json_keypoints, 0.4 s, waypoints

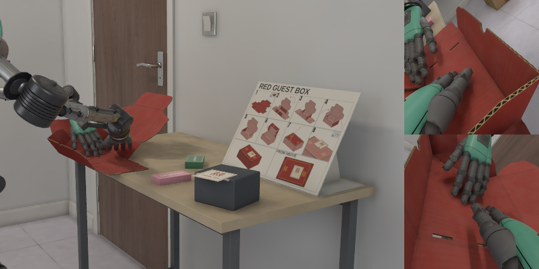R 475 -152 744, 6 14 -99, 42 89 16, 30, tips 55 104 74, 26 144 96, 5 154 102, -17 145 97, -40 123 85. L 460 76 741, 2 5 -100, 0 100 5, 31, tips 56 -104 74, 27 -144 96, 5 -157 98, -18 -146 96, -39 -122 85. Base. Camera -250 -1623 1146, 58 80 -18, 81 -59 1
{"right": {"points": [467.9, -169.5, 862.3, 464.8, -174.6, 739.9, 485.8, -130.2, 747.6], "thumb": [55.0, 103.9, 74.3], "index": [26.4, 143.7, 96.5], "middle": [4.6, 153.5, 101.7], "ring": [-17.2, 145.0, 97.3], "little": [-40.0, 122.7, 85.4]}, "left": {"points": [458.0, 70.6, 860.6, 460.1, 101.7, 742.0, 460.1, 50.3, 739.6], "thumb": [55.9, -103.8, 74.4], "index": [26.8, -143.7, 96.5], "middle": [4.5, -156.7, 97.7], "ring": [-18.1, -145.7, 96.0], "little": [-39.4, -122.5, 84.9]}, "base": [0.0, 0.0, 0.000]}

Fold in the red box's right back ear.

{"right": {"points": [445.9, -238.6, 855.1, 443.8, -243.9, 732.7, 455.0, -196.6, 740.3], "thumb": [55.0, 103.8, 74.3], "index": [26.3, 143.6, 96.5], "middle": [4.7, 153.6, 101.7], "ring": [-17.7, 145.2, 97.1], "little": [-40.0, 122.0, 85.4]}, "left": {"points": [458.1, 65.2, 850.9, 458.8, 96.2, 733.6, 458.7, 60.4, 729.7], "index": [26.6, -141.3, 99.0], "middle": [3.5, -142.1, 113.3], "ring": [-17.8, -144.7, 97.1], "little": [-39.5, -122.2, 85.5]}, "base": [0.1, 0.0, 0.000]}
